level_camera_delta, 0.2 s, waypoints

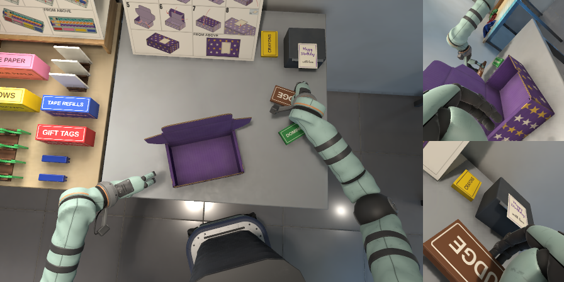R 262 903 307, 1 100 0, 33 0 94, 49, tips 13 9 105, 17 71 105, 3 71 105. L -190 839 44, 12 97 21, -89 20 -40, 30, tips 13 -18 104, 18 -61 105, 4 -60 105. Base. Camera 1745, 0 98 19, 100 0 0

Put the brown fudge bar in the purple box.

R484474465499497500486t502526495i500483498m500490498 L500500500500500500499t500500500i500500500m500500500 B500500500
